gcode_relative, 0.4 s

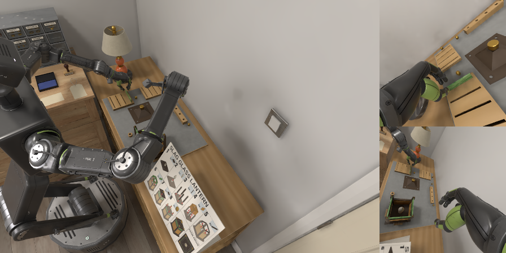R 523 -261 433, 0 1 -100, 65 76 0, 41, tips 15 19 124, 24 75 126, 6 75 125, -10 41 66, -22 39 59. L 558 275 84, 7 -1 -100, -98 17 -7, 13, tips 15 -33 124, 24 -61 125, 6 -61 125, -10 -40 66, -21 -39 59. Base. Camera 101 -791 1130, 44 43 -78, 77 -64 8

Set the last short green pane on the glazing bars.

T1 G91 G1 X0.0 Y0.0 Z0.0 A0.0 B0.0 C0.0 S41.4
T2 G91 G1 X-1.9 Y-22.3 Z-15.1 A0.0 B0.0 C0.0 S12.9
